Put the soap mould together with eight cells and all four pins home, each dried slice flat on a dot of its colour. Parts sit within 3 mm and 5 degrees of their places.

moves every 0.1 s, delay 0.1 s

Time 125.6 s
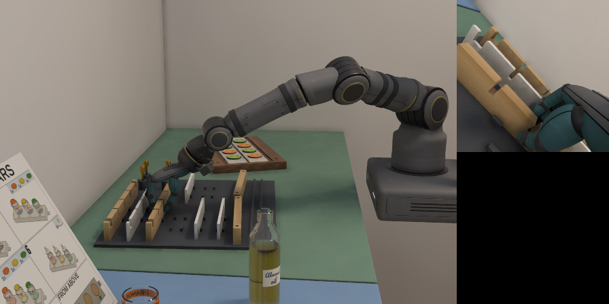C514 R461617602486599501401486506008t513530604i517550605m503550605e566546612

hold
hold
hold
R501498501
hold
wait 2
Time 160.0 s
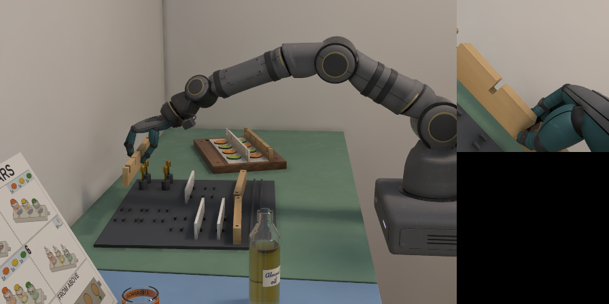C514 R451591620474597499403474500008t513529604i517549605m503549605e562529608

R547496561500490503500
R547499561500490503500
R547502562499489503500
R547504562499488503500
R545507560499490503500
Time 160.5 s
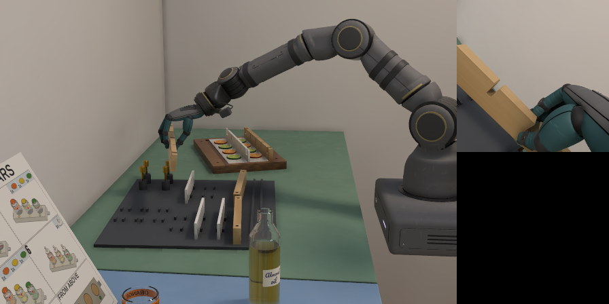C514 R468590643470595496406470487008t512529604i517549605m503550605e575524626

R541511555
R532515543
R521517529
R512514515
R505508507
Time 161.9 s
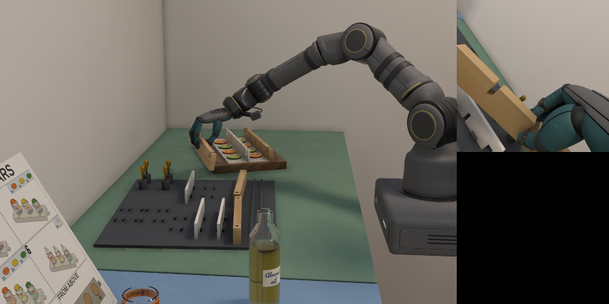C514 R482596662468595493408468480008t512529604i517549605m503550605e581528635

hold
hold
B500494500
B499484500
B498471500
R500500503 B498459500
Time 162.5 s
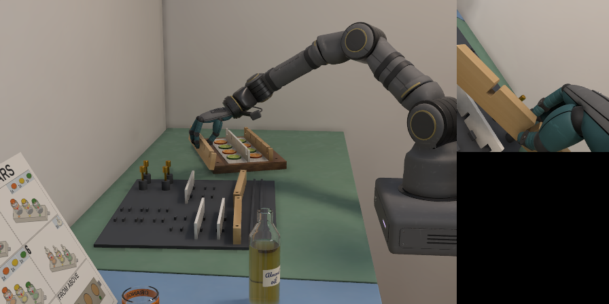C514 R483596665468595493407468480008t512529604i517549605m503550605e582528641

B498448500
B497440500
Rt502514496 B497434500
B497430500
B497429500
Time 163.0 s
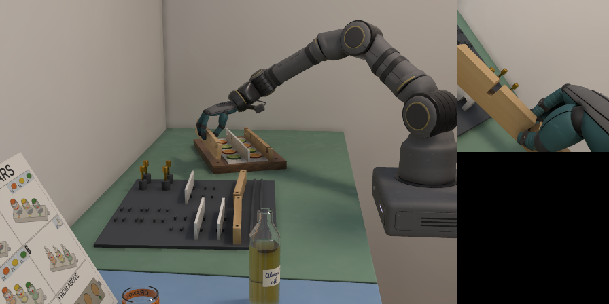C514 R487596693468595493408468480008t512529605i517549605m503550605e586528670

B496430500
B496433500
B497438500
B498446500
B498456500
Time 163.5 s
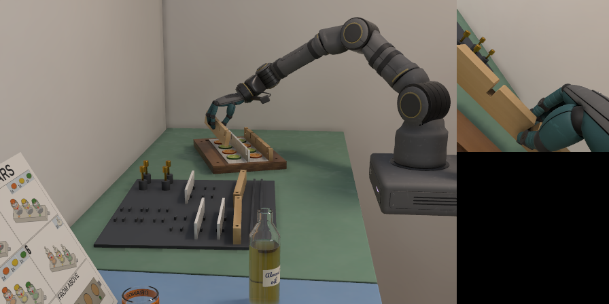C514 R493596726468595493408468480008t512529605i517549605m503550605e591528702

B498468500
B499480500
B501492500
B506498500
B511501500
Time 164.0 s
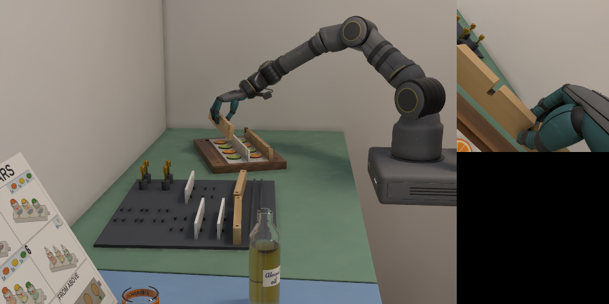C514 R495596738468595493408467480008t512529605i517549605m503550605e592528711

B510500500
hold
hold
hold
hold
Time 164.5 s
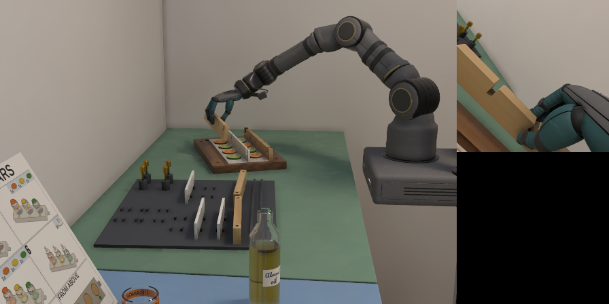C514 R492596738468595493408468480008t512529605i517549605m503550605e590528711

R499501500
R500506497500499500500
R500514494
R500524494
R500531496500499500500
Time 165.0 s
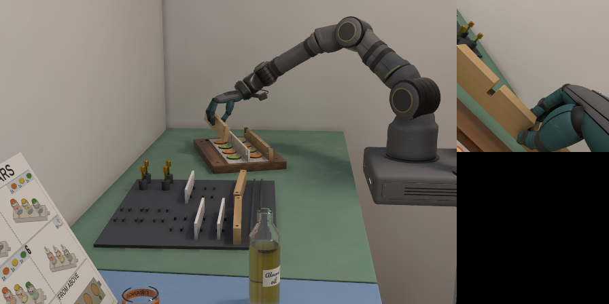C514 R491598737468595493408468480008t512529605i517549605m503550605e590529712

R500531498
R500526500
R500516500t502514495m500497499
hold
R500502500
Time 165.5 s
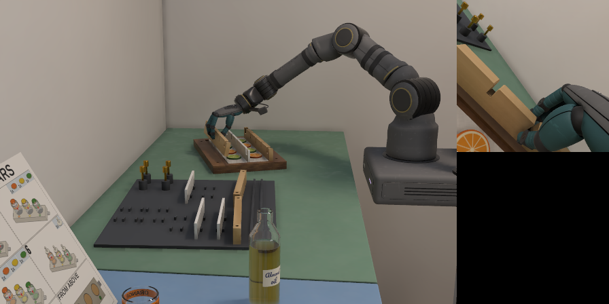C514 R491609737469595492408468479008t512529605i517549605m503550605e588534715

hold
hold
R500504499500501499500
R500508499501501498500
R500511498501501497500
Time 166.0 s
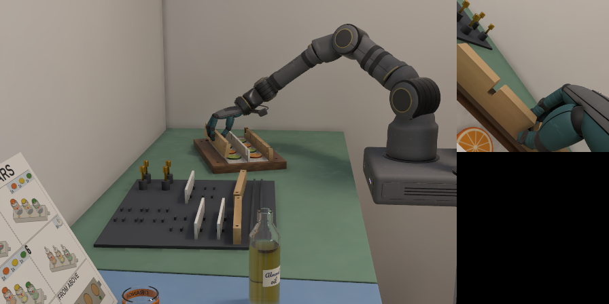C514 R491609737469595493408468479007t512530605i517549606m503550605e588534715

R500511498501501497500
R500509499
R500507499
R500504501
R499501502
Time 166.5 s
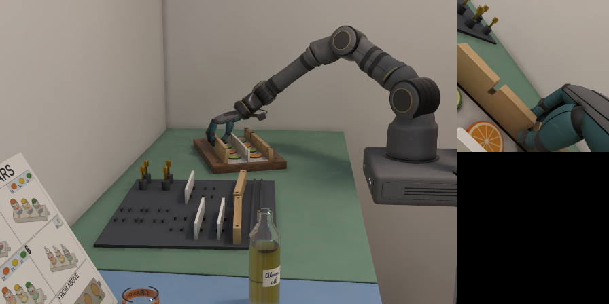C514 R491613736471596494406471480007t512530605i517549606m503550605e587535715

R499501503
R499501504
R501501503
R503500502
R503500501501500499500
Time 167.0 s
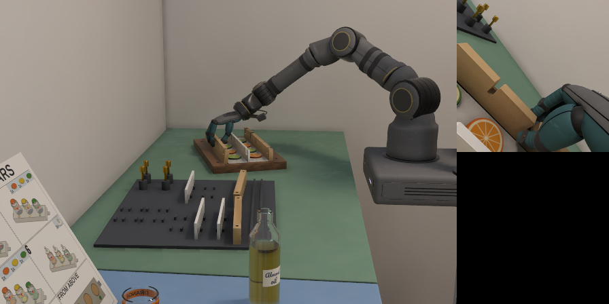C514 R491614737472596494407471480007t513530605i517549606m503550605e587536715

R503501501501500497500
R500501500501500494500
R498501499502500491500
R496502499502500490500t500513495i500490496
R495502498502500490500
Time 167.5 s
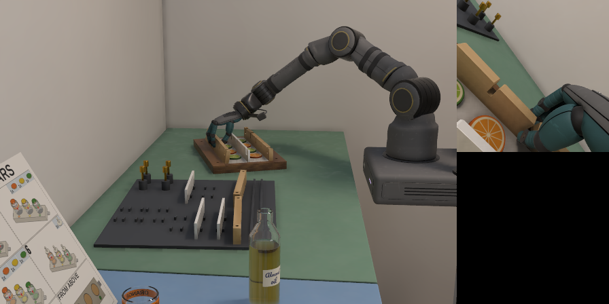C514 R492614737477597495405477479007t513530605i517550606m503550605e584535712

R496502499502500492500
R497501499502500494500
R499501499501500496500
hold
hold
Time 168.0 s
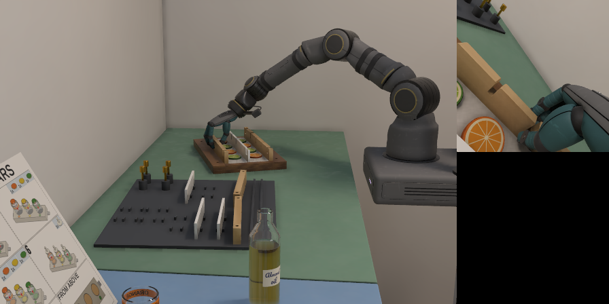C514 R491615737487599497403486479007t512530604i518549605m503550605e580536709

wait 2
Rt501507498i500495498m500498499
Rt501500500i500499500m500499500
Rt500499500i500501500m500501500
Rt500498500i500502500m500502500
Rt500498500i500502500m500503500
Rt500497500i500503500m500503500
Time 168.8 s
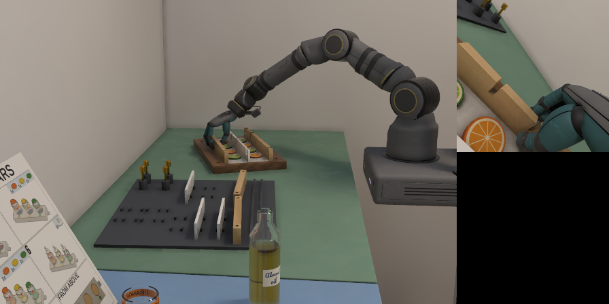C514 R491615736487599497403487479012t512527605i518552605m503552605e580536709

Rt500495500i500505500m500505500
hold
hold
hold
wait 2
R500489500
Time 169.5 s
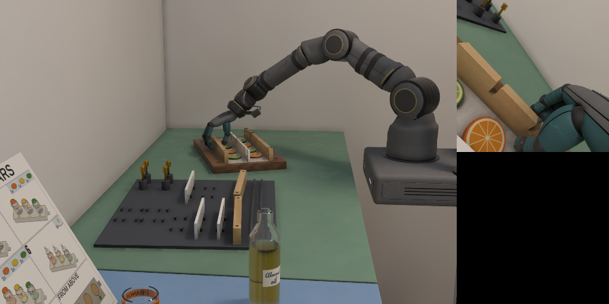C514 R491615736487599497403487479022t512522605i518557605m503557605e580536709

R500478499i499500500
R501465491
R504459479t501498500i500502500m500502500
R507463462500503499500i500502500
R510473447500505498500
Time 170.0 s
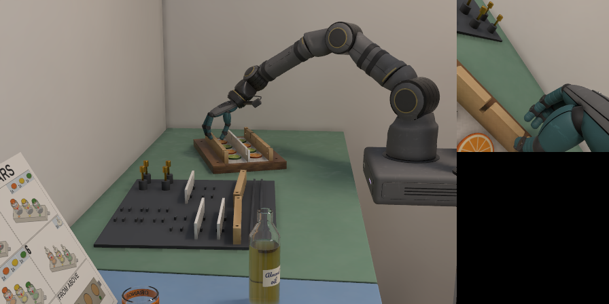C514 R492604732487599498403487479024t513521605i518558605m503558605e583527704

R511484436500507497500t500499500
R512491431500508496500
R513496429500508496500
R513498429500508496500
R513499429500507497500
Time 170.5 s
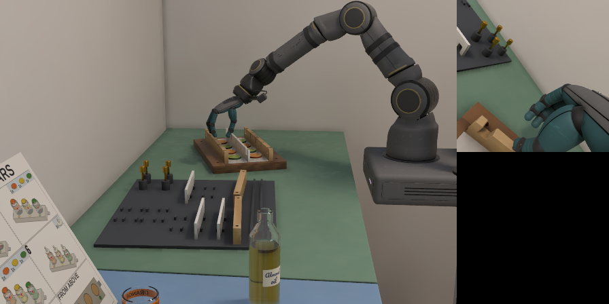C514 R497600706491600499401491489026t513520605i518559605m503559605e589514690

R513499429500507497500
R513500429500507497500
R513500429500507496500
R512501429500507496500
R512501430500508496500
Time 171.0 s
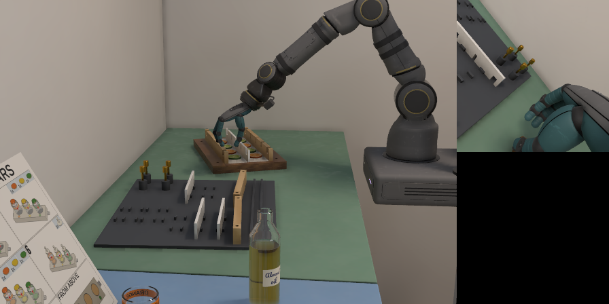C514 R502600678495600500400495499026t513520605i518559605m503559605e593509673

R512503429500509496500
R512505430500510496500
R512510433
R510514441
R508518456
